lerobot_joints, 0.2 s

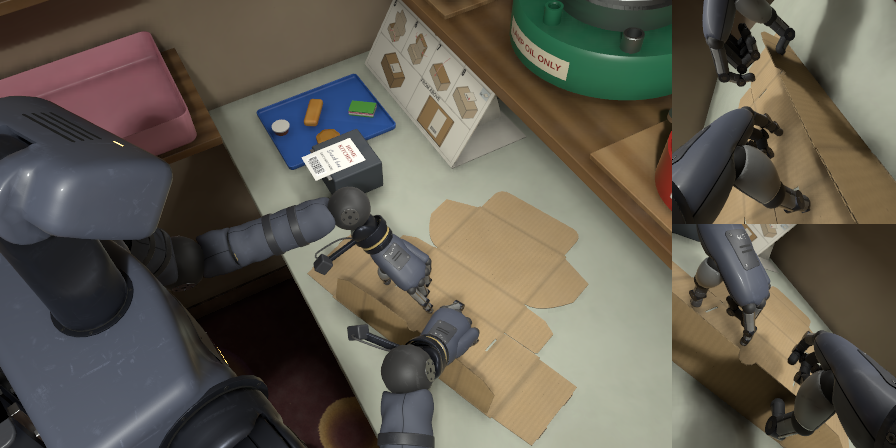R joints 3 24 -36 119 -3 -62 32, 459 -92 52, 22 6 -97, 94 25 23, 31, tips 16 15 107, 16 79 108, 6 43 75, -10 40 66, -21 39 60. L joints 20 13 -31 91 46 -72 -57, 498 37 15, 19 1 -98, -12 99 -1, 60, tips 15 6 124, 15 -95 125, 6 -44 74, -10 -40 66, -22 -39 60. Torso joints 756. Base. Camera 42 -448 1064, 35 52 -78, 76 -65 -10
{"right_j1.pos": 2.9, "right_j2.pos": 24.3, "right_j3.pos": -36.0, "right_j4.pos": 119.2, "right_j5.pos": -2.7, "right_j6.pos": -61.7, "right_j7.pos": 31.8, "right_grip.pos": 32, "right_thumb_x.pos": 16.3, "right_thumb_y.pos": 15.2, "right_thumb_z.pos": 107.2, "right_index_x.pos": 16.1, "right_index_y.pos": 78.6, "right_index_z.pos": 107.7, "right_middle_x.pos": 6.3, "right_middle_y.pos": 43.4, "right_middle_z.pos": 74.5, "right_ring_x.pos": -9.6, "right_ring_y.pos": 40.4, "right_ring_z.pos": 66.0, "right_little_x.pos": -21.5, "right_little_y.pos": 39.0, "right_little_z.pos": 59.8, "left_j1.pos": 20.5, "left_j2.pos": 13.4, "left_j3.pos": -30.6, "left_j4.pos": 91.3, "left_j5.pos": 46.5, "left_j6.pos": -71.7, "left_j7.pos": -57.3, "left_grip.pos": 62, "left_thumb_x.pos": 14.9, "left_thumb_y.pos": 5.7, "left_thumb_z.pos": 124.1, "left_index_x.pos": 14.9, "left_index_y.pos": -94.5, "left_index_z.pos": 125.3, "left_middle_x.pos": 6.2, "left_middle_y.pos": -43.8, "left_middle_z.pos": 74.4, "left_ring_x.pos": -9.6, "left_ring_y.pos": -40.0, "left_ring_z.pos": 66.2, "left_little_x.pos": -21.6, "left_little_y.pos": -38.8, "left_little_z.pos": 59.5, "t1.pos": 755.5, "forward.pos": 0.0, "left.pos": 0.0, "turn_left.pos": 0.0}

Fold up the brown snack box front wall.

{"right_j1.pos": 4.7, "right_j2.pos": 23.2, "right_j3.pos": -35.9, "right_j4.pos": 114.8, "right_j5.pos": -2.7, "right_j6.pos": -57.9, "right_j7.pos": 31.6, "right_grip.pos": 31, "right_thumb_x.pos": 15.7, "right_thumb_y.pos": 16.0, "right_thumb_z.pos": 106.5, "right_index_x.pos": 16.2, "right_index_y.pos": 78.8, "right_index_z.pos": 107.8, "right_middle_x.pos": 6.3, "right_middle_y.pos": 43.4, "right_middle_z.pos": 74.6, "right_ring_x.pos": -9.6, "right_ring_y.pos": 40.4, "right_ring_z.pos": 66.1, "right_little_x.pos": -20.8, "right_little_y.pos": 39.3, "right_little_z.pos": 59.2, "left_j1.pos": 20.0, "left_j2.pos": 13.2, "left_j3.pos": -30.7, "left_j4.pos": 88.3, "left_j5.pos": 46.9, "left_j6.pos": -70.4, "left_j7.pos": -59.1, "left_grip.pos": 47, "left_thumb_x.pos": 21.2, "left_thumb_y.pos": -16.3, "left_thumb_z.pos": 126.0, "left_index_x.pos": 17.7, "left_index_y.pos": -75.7, "left_index_z.pos": 126.3, "left_middle_x.pos": 6.2, "left_middle_y.pos": -43.9, "left_middle_z.pos": 74.0, "left_ring_x.pos": -9.6, "left_ring_y.pos": -40.0, "left_ring_z.pos": 65.4, "left_little_x.pos": -21.4, "left_little_y.pos": -38.9, "left_little_z.pos": 59.1, "t1.pos": 754.4, "forward.pos": 0.1, "left.pos": 0.0, "turn_left.pos": 0.0}
